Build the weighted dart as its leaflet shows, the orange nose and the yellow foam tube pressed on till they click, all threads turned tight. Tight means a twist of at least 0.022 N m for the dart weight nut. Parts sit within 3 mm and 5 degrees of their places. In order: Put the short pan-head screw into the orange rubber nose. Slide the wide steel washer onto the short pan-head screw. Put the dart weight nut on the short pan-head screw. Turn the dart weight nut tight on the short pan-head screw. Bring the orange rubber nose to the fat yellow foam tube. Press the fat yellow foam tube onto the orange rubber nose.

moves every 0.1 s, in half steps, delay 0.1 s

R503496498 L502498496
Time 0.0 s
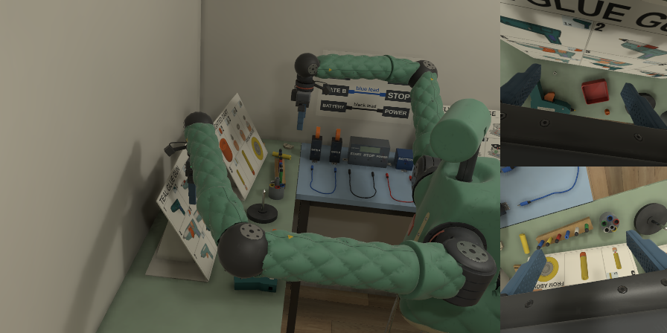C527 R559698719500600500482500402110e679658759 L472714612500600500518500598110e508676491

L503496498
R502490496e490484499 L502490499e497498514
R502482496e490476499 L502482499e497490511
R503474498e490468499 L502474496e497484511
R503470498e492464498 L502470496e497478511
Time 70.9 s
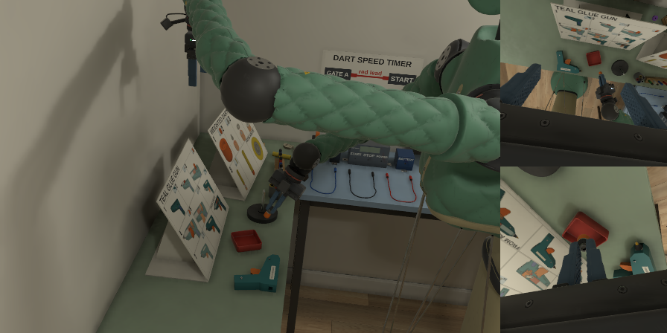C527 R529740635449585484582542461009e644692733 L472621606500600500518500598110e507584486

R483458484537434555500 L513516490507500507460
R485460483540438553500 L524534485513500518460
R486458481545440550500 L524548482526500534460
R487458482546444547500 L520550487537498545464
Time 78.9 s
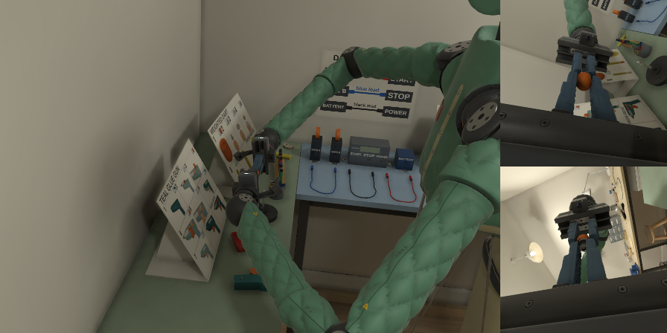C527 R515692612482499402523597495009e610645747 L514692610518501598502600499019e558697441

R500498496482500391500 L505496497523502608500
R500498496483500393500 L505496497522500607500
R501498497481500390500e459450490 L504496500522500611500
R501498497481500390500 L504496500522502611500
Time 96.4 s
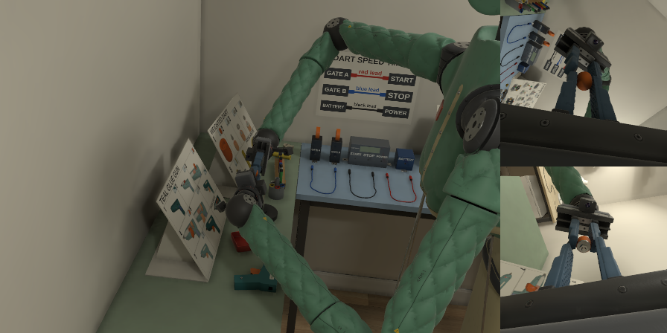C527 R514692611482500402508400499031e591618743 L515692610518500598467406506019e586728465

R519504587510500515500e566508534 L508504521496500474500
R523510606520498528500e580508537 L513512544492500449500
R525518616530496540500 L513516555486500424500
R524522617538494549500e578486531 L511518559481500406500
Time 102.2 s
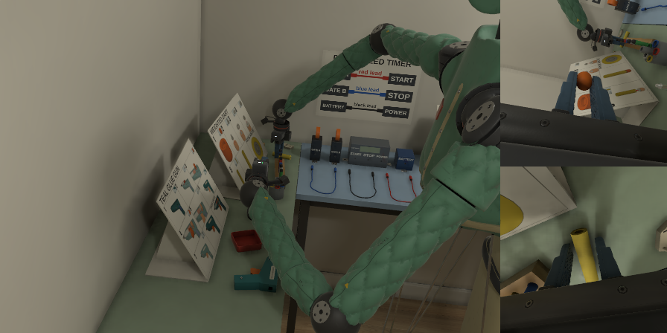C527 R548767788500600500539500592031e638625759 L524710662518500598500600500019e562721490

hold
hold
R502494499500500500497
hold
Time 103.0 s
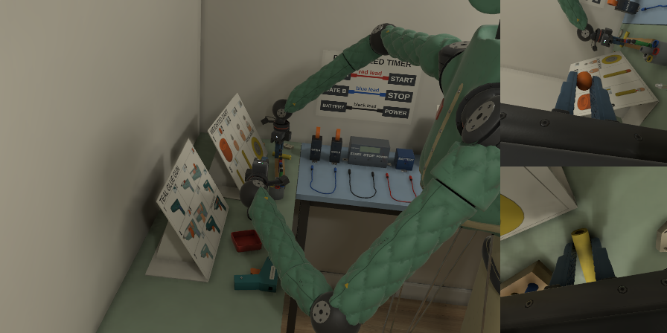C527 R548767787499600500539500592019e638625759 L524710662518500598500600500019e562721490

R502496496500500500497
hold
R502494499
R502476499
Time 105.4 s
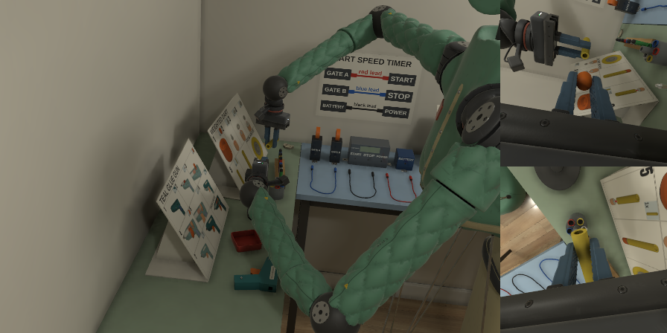C527 R531713697500600500408500539018e633609759 L524710662518500598500600500019e561721490

R480490385498466501500e405496472
R483494405498480501500
R490494426
R496496455
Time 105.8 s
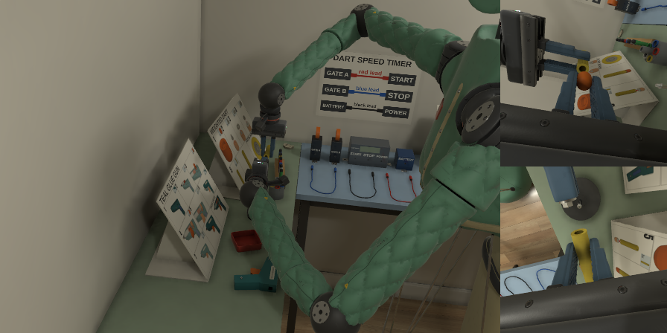C527 R527712675500600500402500518018e615608754 L524710661518500598500600500019e562720490

R500496481
hold
hold
hold
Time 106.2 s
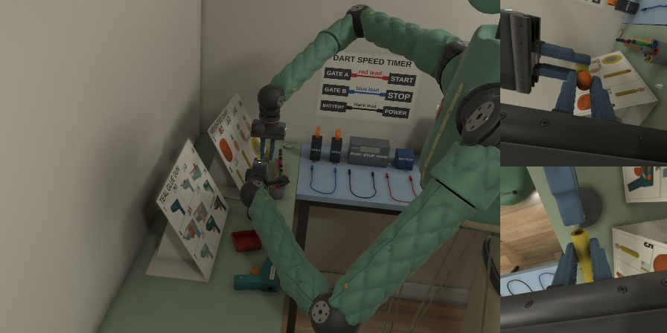C527 R526711671500600499402500519018e611608753 L525710662518500598500600500019e562720490

hold
hold
R500498496
hold
hold
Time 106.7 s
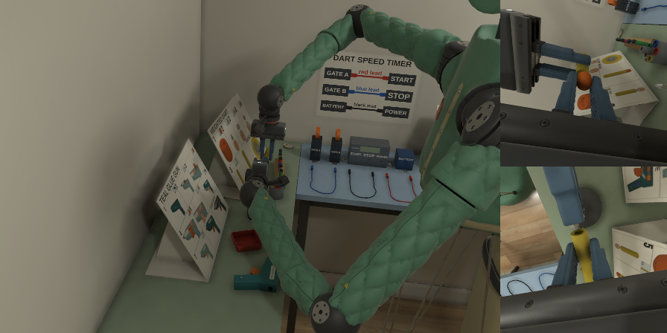C527 R526711671500600499402500519018e610608752 L524710661518500598500600500019e562720490

hold
R503498498
R505498497500502500500
R506498494500504500500
R507498493
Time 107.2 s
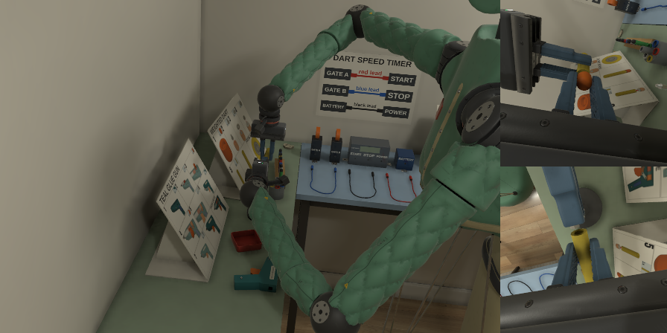C527 R526712671500600499402500520018e611608752 L524710662518500598500600500019e562720490

R506498494500502500500
hold
hold
R502496496501500502497
R501496494
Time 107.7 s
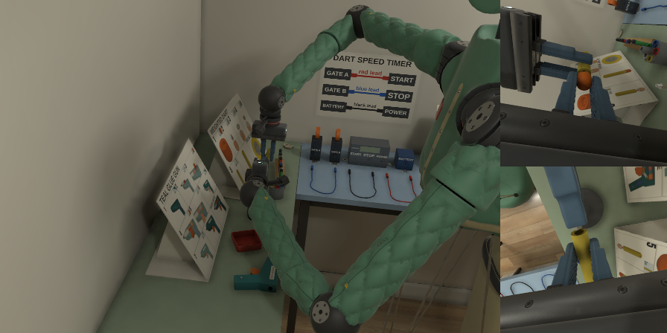C527 R527712670500600499402500521018e611609753 L524710661518500598500600500019e562720490

R501496490
R500496486
R500496486502500499497
R500496488
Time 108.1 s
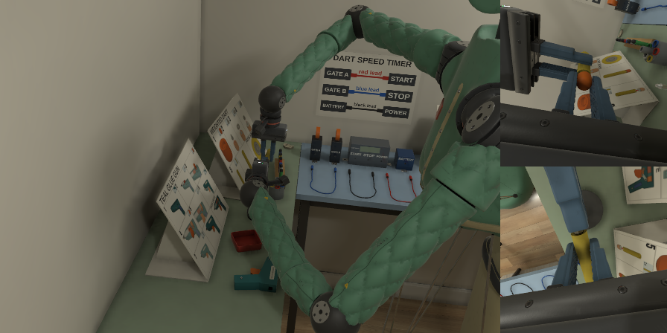C527 R527712669499600499402500521018e610609752 L524710661518500598500600500019e562720490

R500496488
R500496488498500501497
hold
R502496492 L504496502
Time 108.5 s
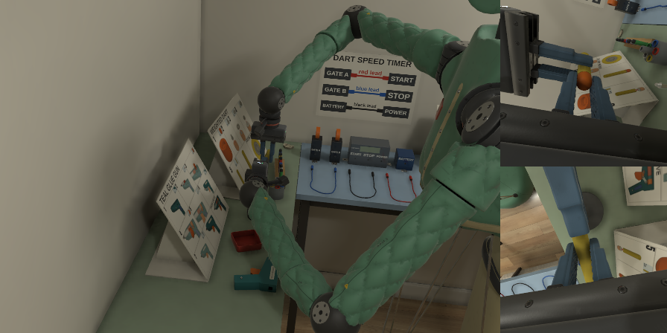C527 R526712668500600500402500521018e608609751 L524710661519500598500600500019e562720490

R502496492
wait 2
R503496498500500500508
R504496502
R503498505
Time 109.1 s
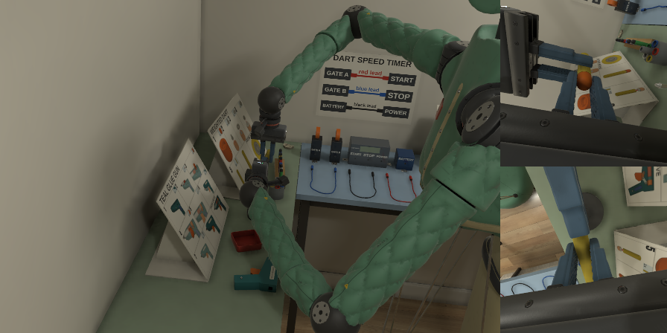C527 R526712668500600500402500521018e608609751 L524710661519500598500600500019e562720490

R504498507
hold
R503496501500500500500
hold
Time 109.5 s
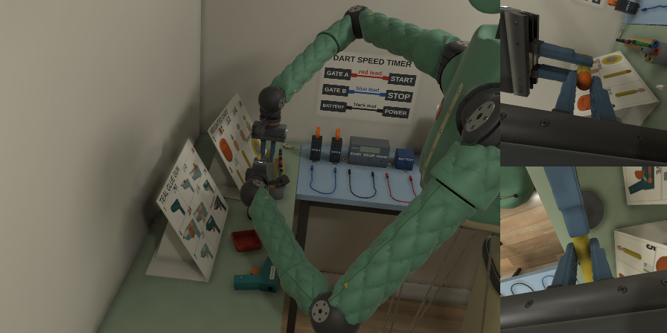C527 R527712669500600499402500521018e609609752 L525710662519500598500600500019e562720491

hold
L500496493500500500525
hold
hold
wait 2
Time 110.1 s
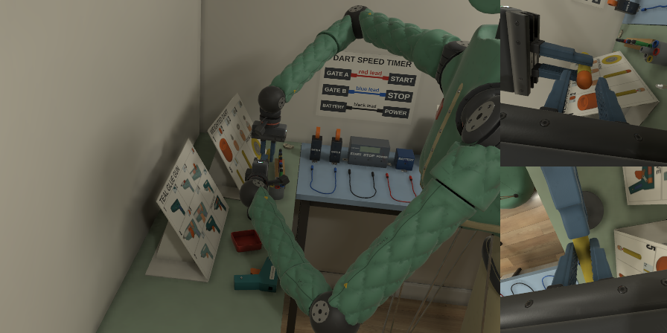C527 R527712669500600499402500521018e609609752 L524710662519500598500600500044e561720490

L502498499
L501498494
L498496478
R502496503e493494497 L493496455
R509492530 L488498432
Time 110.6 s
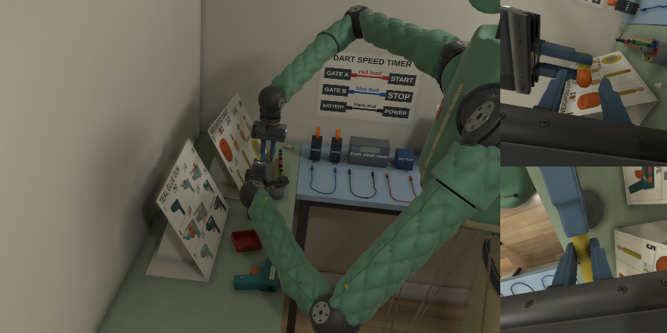C527 R527712669500600499402500521018e609609752 L524709660519500598500600500044e562720489

R516484560500498500500 L487498423
R524482588500492500500 L490494431
R526484606500488500500 L494496445
R527486615500488500500e581500520 L495498461
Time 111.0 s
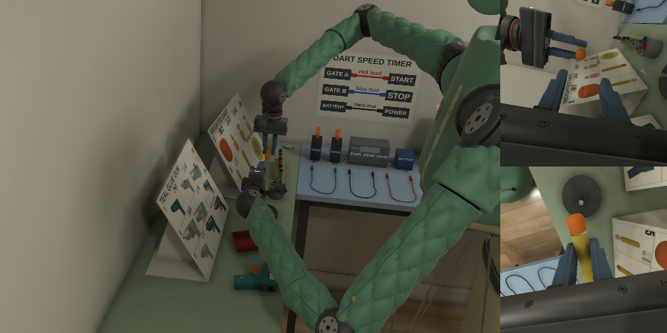C527 R529710681500600499402500518018e621608756 L521710645518500598500600500044e564720477

R526490613502488499500e574498517 L496498474
R525492612502488499500e570502513 L499498487
R525494609502488499500e559504508
R525498609503488501500e559508508
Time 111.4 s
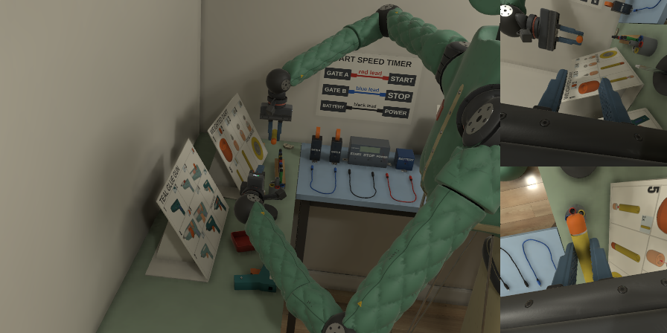C527 R535708707500600499400500509018e641608761 L521709640518500598500600500044e566719472

R526502611503488501500e552508503
R528508610500488500500e543506501
R527512608500488500500
R525518609502488499500
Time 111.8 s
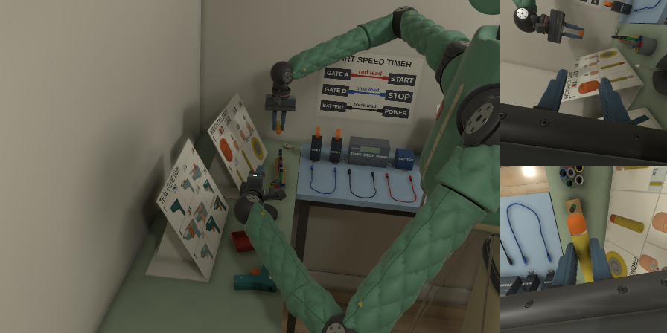C527 R540709731500600499400500500018e655610762 L520710639519500598500600500044e566719472

R525524609502486499500
R526532606501486502500
R525538600501488502500
R524548596503488501500
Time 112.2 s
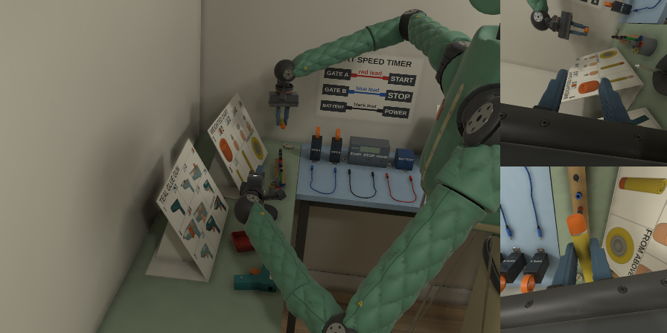C527 R545715755500600499401500489018e663612762 L520710640519500598500600500044e566719472

R522560592503488501500e471504502
R520572584501488502500e456502501
R518580574500488500500e445510499
R514590557502488499500
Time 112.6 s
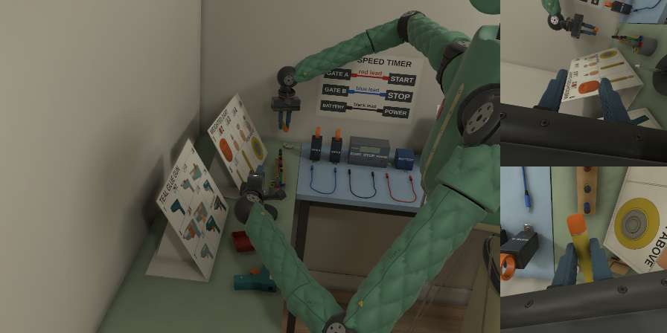C527 R550729776500600499402500480018e661613762 L520710640518500598500600500044e566719472

R513602544503488501500
R509608530501488502500
R506602517501490502500
R503582505
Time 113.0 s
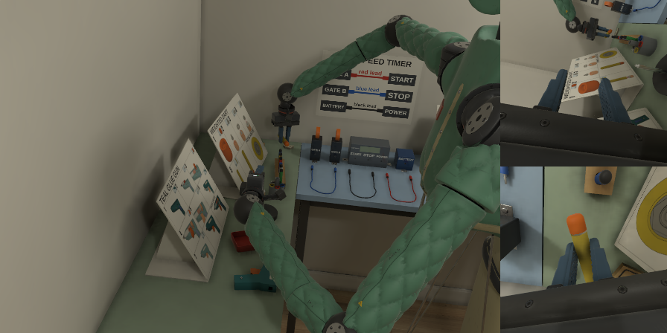C527 R552751787500600499404500472018e650618761 L520710640518500598500600500044e566719472

R503560498
R502528496 L502496496
hold
hold
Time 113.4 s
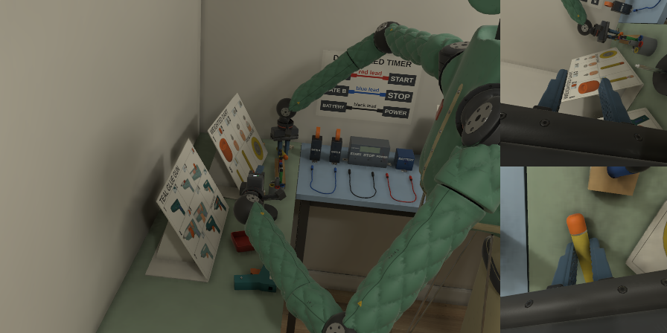C527 R552766788500600500405500469018e642624760 L520710640519500598500600500044e566719472

hold
hold
hold
hold
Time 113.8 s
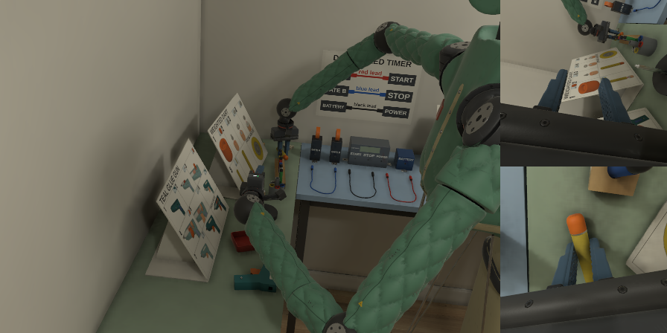C527 R552766788500600500405500470018e642624760 L520710639519500598500600500044e566719472

L501498497
hold
L501496497
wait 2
R502500496
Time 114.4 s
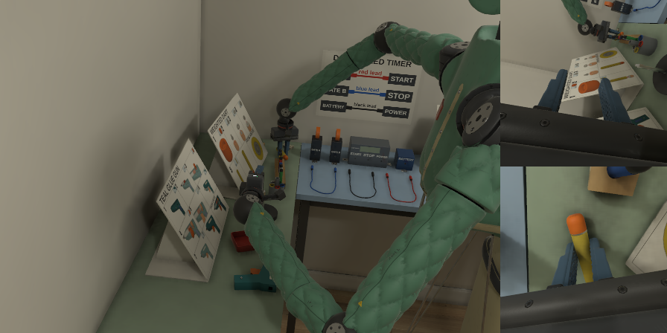C527 R552766788500600500405500470018e642624760 L520710639519500598500600500044e566719472

R502502496500500500513
R501500497
hold
hold
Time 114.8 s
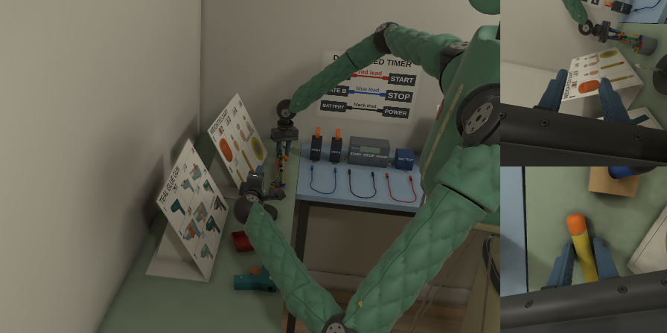C527 R552767788500600500405500470031e641624760 L520710639519500598500600500044e566719472

R503492498
R503476498
R501456497
R502436499
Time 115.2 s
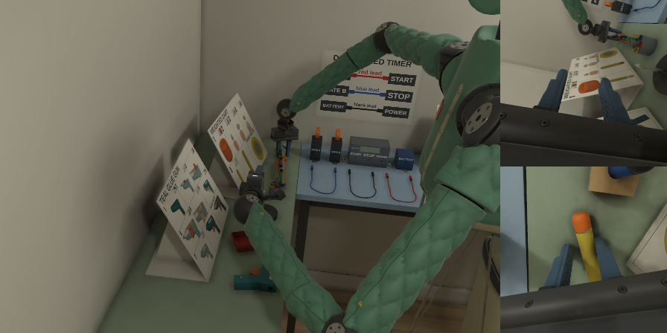C527 R552765788500600500405500469031e643623760 L520710639519500598500600500044e566719472

R503422498
R503420498
R502424496
R501442497
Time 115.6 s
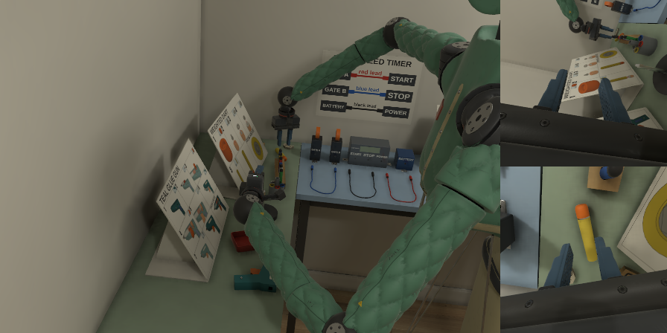C527 R552751788500600500405500470031e651619761 L520710639519500598500600500044e566719472

R502460499
R501476497
hold
hold
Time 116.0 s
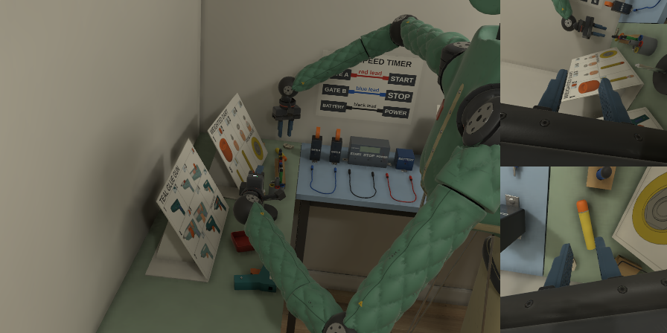C527 R552742788500600500405500469031e656617762 L520710639519500598500600500044e566719472

hold
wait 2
R503494498
hold
hold
